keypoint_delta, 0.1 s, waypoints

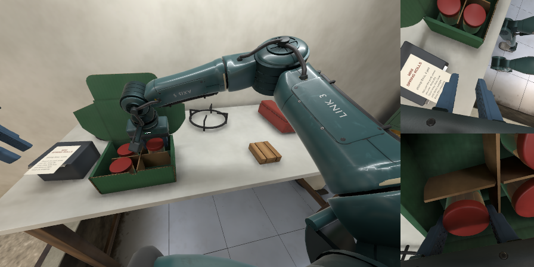R -159 310 367, -6 94 33, -98 0 -18, 58. L -392 196 209, 36 92 12, 33 -1 -94, 28. Base. Head -19 36. Camera 373, 0 58 81, 100 0 0

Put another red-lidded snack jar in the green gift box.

R500511500491500499510500501 L501500500 B500500500 E503500
